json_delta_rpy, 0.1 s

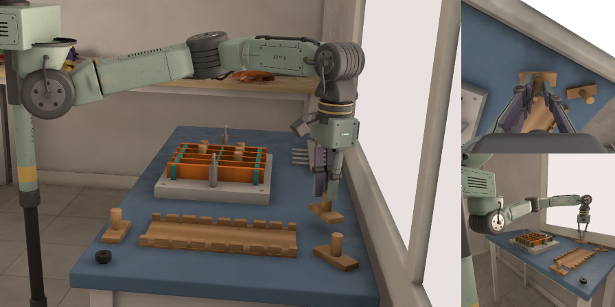R 828 -134 84, 0 0 -100, 44 -90 0, 17. Base. Camera 728 -1208 468, -8 95 -29, 99 9 4

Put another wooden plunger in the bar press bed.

{"arm": {"position": {"x": -14.6, "y": 14.5, "z": 11.4}, "rotation": {"roll": 0.1, "pitch": 0.1, "yaw": 4.3}, "grip": 0.07}}
